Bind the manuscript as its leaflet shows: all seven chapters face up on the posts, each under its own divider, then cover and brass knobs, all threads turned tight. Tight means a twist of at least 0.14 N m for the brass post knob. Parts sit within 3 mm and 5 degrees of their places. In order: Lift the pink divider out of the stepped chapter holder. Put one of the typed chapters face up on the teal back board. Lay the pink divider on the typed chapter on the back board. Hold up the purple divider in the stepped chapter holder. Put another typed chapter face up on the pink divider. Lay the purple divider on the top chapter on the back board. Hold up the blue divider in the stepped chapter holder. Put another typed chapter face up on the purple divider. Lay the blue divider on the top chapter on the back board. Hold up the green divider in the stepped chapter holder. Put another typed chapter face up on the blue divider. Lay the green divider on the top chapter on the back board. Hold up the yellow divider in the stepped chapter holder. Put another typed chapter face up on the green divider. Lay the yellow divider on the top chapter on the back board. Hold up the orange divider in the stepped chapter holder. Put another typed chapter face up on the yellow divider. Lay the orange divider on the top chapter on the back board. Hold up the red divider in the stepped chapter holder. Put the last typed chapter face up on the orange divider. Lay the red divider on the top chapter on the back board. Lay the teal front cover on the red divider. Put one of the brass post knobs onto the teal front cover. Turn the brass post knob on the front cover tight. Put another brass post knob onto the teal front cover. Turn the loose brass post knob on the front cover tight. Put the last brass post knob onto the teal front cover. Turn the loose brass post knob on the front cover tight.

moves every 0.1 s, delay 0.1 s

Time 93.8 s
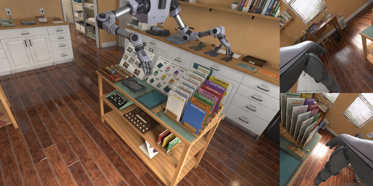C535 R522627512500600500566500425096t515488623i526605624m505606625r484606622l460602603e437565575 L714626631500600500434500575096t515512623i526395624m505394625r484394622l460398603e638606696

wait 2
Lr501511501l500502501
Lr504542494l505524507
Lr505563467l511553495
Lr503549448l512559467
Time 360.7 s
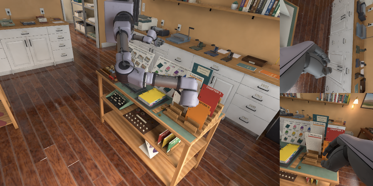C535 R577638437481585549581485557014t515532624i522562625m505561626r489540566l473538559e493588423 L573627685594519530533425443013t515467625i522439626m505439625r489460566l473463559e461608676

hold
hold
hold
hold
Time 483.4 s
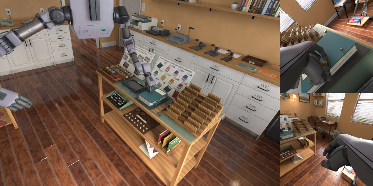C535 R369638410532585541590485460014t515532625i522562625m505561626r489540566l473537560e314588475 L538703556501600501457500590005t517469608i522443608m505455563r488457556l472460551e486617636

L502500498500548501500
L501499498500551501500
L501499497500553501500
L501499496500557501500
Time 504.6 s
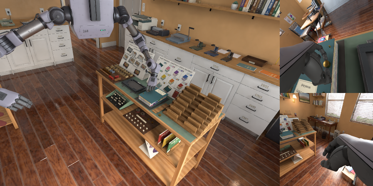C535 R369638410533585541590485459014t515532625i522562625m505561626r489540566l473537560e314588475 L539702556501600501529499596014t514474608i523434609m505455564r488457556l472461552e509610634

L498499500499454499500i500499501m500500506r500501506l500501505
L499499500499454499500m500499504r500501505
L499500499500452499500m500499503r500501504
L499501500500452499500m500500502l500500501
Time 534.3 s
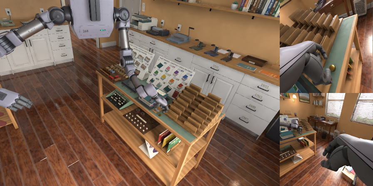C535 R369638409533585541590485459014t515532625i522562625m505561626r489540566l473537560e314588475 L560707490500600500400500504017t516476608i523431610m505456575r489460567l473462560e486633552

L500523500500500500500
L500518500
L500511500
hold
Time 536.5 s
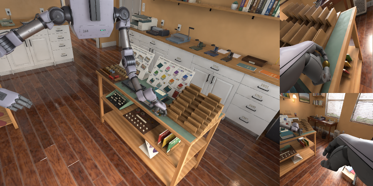C535 R369638409533585541590485459014t515532625i522562625m505561626r489540566l473537560e314588475 L560715490500600500400500504007t515470608i522440610m505456568r489460560l473462555e490630548

L500494500m500500497l500499498
L500485500
L500471500m500499498r500499499l500499498
L499460501
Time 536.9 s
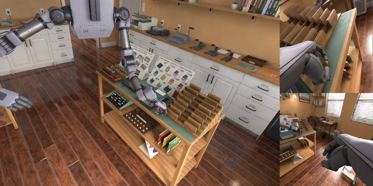C535 R369638409533585541590485459014t515532625i522562625m505561626r489540566l473537560e314588475 L560712490500600500400500504007t515470608i522440610m505456564r488459557l473461553e489631550

L496460505500497500500
L491467511501493501500
L483481524501485501500
L475493536500478500500
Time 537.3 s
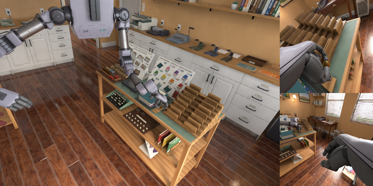C535 R369638409533585541590485459014t515532625i522562625m505561626r489540566l473537560e314588475 L558697492500600500400500499008t515470608i522440610m505455563r488458556l472461551e483634556

L469501547500473500500
L467503549501471500500
L467503549501471500500
L466503549501471500500
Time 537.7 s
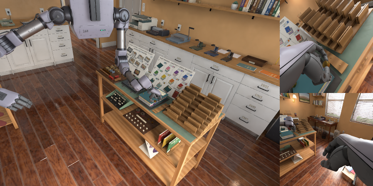C535 R369638410533585541590485460014t515532625i522562625m505561626r489540566l473537560e314588475 L548695507500600499405500469008t515470608i522440610m505455563r488458556l472461551e473637565

L465503551501470501500
L466503551501470501500
L469503547501472500500
L472503542501475500500
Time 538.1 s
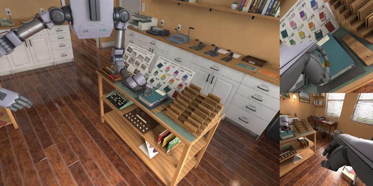C535 R369638409533585541590485459014t515532625i522562625m505561626r489540566l473537560e314588475 L533696531500600499429499429008t515470608i522440610m505455563r488458556l472461551e463638575

L479502530501481500500
L487501519501488501500
L494501509501494501500
hold
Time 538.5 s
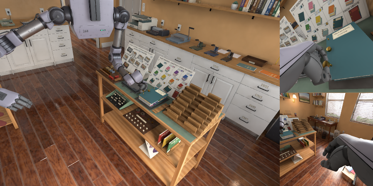C535 R369638410533585541590485459014t515532625i522562625m505561626r489540566l473537560e314588475 L524696544500600499451499413008t515470608i522440610m505455563r488458556l472461551e458638583

hold
hold
L503502498
L506503497500500499500
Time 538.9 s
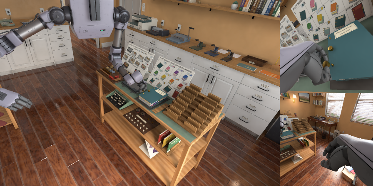C535 R369638409533585541590485459014t515532625i522562625m505561626r489540566l473537560e314588475 L524697545499600500453500412008t515470608i522440610m505455563r488458556l472461551e458638583

L507505496
L505506497
L503507498t502493498i499509494r500499499l500499500
L502507500
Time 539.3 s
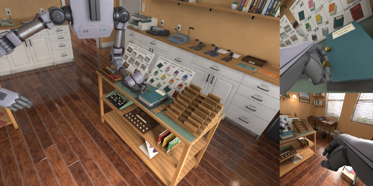C535 R369638410533585541590485459014t515532625i522562625m505561626r489540566l473537560e314588475 L526699544500600500453500412008t515470608i522440610m505455563r488458556l472461551e460638581

L500506501
L500505500
hold
hold
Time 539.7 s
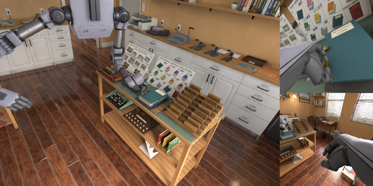C535 R370638409533585541590485460014t515532625i522562625m505561626r489540566l473537560e314588475 L527701544500600500453500412008t516471608i522440609m505455563r488457555l472460551e461638581

hold
L499496500
L500491500
L508490496t501494498i500507496
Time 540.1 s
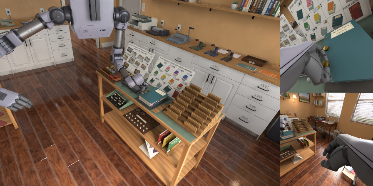C535 R370638409533585541590485459014t515532625i522562625m505561626r489540566l473537560e314588475 L526701544500600500453500412008t516471608i522440609m505455563r488457555l472460551e461638581

L517493492t501496499i500505497
L524497488t500497500i499504498r500500501
L525500487m500500501l500501501
L518504491r500501502
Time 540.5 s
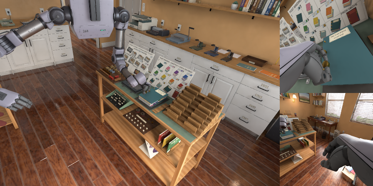C535 R369638409533585541590485459014t515532625i522562625m505561626r489540566l473537560e314588475 L532698541500600500453500412009t516471608i522440609m505455563r488457556l472460551e466639579

L509506495t501496499
L502509499
L500509499
L500508500
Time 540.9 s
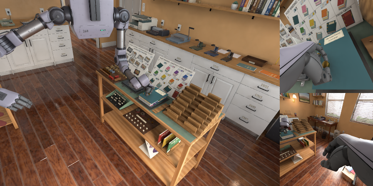C535 R369638410533585541590485459014t515532625i522562625m505561626r489540566l473537560e314588475 L537700538500600500453500412009t515471609i522440609m505455564r488458558l472461552e471639575

L500506500i500504498
L500504500t500499500i500501500
Lt500501500i500499500
hold
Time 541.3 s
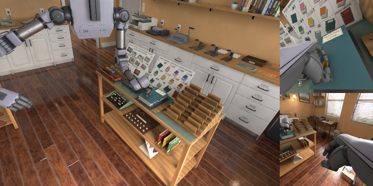C535 R369638410533585541590485459014t515532625i522562625m505561626r489540566l473537560e314588475 L537703538500600500453500412009t515471609i522440609m505455564r488458558l472461552e472639575

Lt500502500
Li500499500
Lt500504500i500497500
Lt500508502i501492500m500501503r500501502l500501502
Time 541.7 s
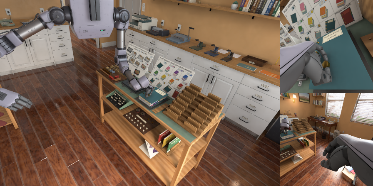C535 R369638410533585541590485459014t515532625i522562625m505561626r489540566l473537560e314588475 L537703538500600500453500412011t515473608i522438610m505455564r488458558l472461552e472639575

Lt501508500m500501505r500501505l500501504
Lt500507500m500500506r500501506l500501505
Li500498500m500500506r500501505l500501505
Lm500501505r500501503
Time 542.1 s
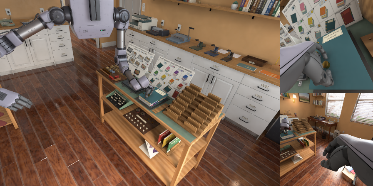C535 R369638409533585541590485459014t515532625i522562625m505561626r489540566l473537560e314588475 L537703538500600500453500412022t516481608i523431610m505456569r489459562l473462556e472639575

Lt500499500r500500502l500500502
Lt500498500i500501500
Lt500494499i500504499m500500499r500500499l500500499
Lt500491498i499507497m500500497r500500497l500500497
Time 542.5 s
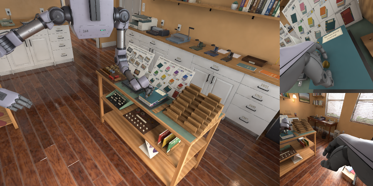C535 R369638409533585541590485459014t515532625i522562625m505561626r489540566l473537560e314588475 L537703538500600500453500412022t516481608i523431609m505457574r489460566l473462559e472639575

Lt501491498i500506497
Lt500501501i500496501m500500502r500500502l500500502
hold
L500499500
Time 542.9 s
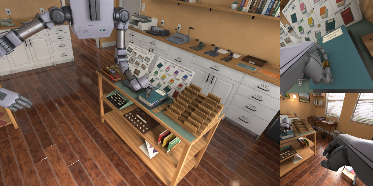C535 R369638409533585541590485459014t515532625i522562625m505561626r489540566l473537560e314588475 L537703538500600500453500412014t516474608i523433608m505457573r489460565l473462558e472639575

L500494500i500498501
L499488500t500499500i500500501
L498482500t500499500i500501500
L497478500
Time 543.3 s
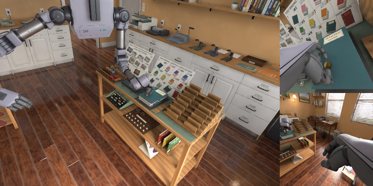C535 R369638409533585541590485459014t515532625i522562625m505561626r489540566l473537560e314588475 L537700538500600500453500412019t516477608i523430610m505457574r489460566l473462560e471639575

L497479501500500501500
L497483501
L498491501
hold
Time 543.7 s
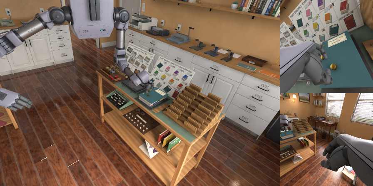C535 R369638410533585541590485459014t515532625i522562625m505561626r489540566l473537560e314588475 L536691538500600500453500412017t516476608i523431609m505457574r489460566l473462560e470639576

hold
hold
L503508500
L505516500
L504522500
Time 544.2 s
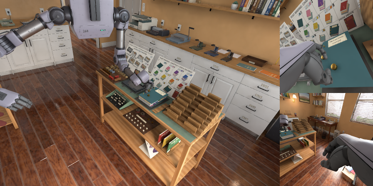C535 R369638409533585541590485459014t515532625i522562625m505561626r489540566l473537560e314588475 L536692538499600500453500412017t516476608i523431609m505457574r489460566l473462560e470639576

L502524500
L500518500499500499500
L500511500
L500504500
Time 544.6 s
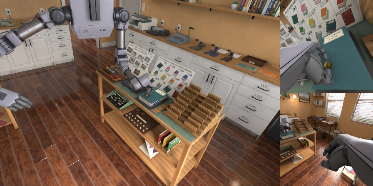C535 R369638409533585541590485459014t515532625i522562625m505561626r489540566l473537560e314588475 L537701538500600500453500412017t516476608i523431609m505457574r489460566l473462560e472639576

hold
hold
L500500500t500498500i500503500
Lt500496500i500505500
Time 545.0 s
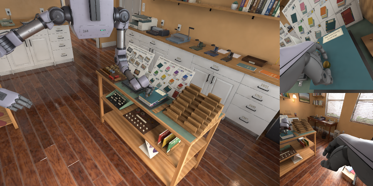C535 R369638409533585541590485459014t515532625i522562625m505561626r489540566l473537560e314588475 L537702538500600499453500412017t516476608i523431609m505457574r489460566l473462560e471639576

hold
Lt500497500i500505500
Li500505500
Lt500498500i500505500
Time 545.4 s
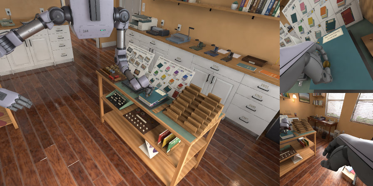C535 R369638409533585541590485459014t515532625i522562625m505561626r489540566l473537560e314588475 L537702538500600499453500412010t516472609i522437609m505457574r489460566l473462560e471639576

Lt500502500i500501500
Lt500498498i500502498m500500499r500500499l500500499
Lt501494497i500505497m500500497r500500497l500500497
Lt501492497i500506497
Lm500500497r500500497l500500497
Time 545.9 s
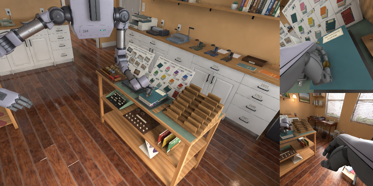C535 R369638409533585541590485459014t515532625i522562625m505561626r489540566l473537560e314588475 L537702538500600499453500412009t516472608i522440609m505457573r489460565l473462559e471639576

Lt501492498i499508497m500500497r500500497l500500498
Lm500500497l500500498
Lt501492498m500500497r500500497l500500498
Lm500500497l500499498
